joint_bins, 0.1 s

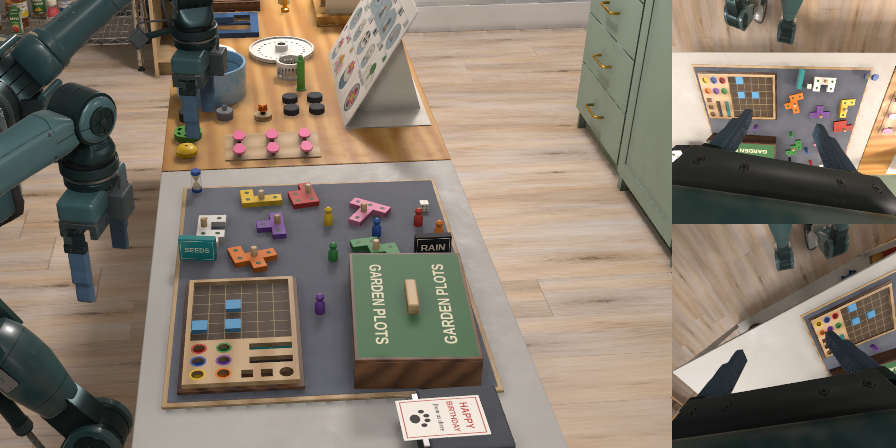R joints 128 50 -101 114 -60 97 -116, 368 -194 283, 0 0 -100, 0 100 0, 110. L joints 131 46 -103 107 -58 98 -118, 387 190 307, 0 0 -100, -3 100 0, 84. Torso joints 319. Base. Camera 825 -1185 993, -14 84 -53, 99 16 0

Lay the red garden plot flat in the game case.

128 128 128 128 128 128 128 255 124 137 125 128 120 127 127 113 128 128 128 128
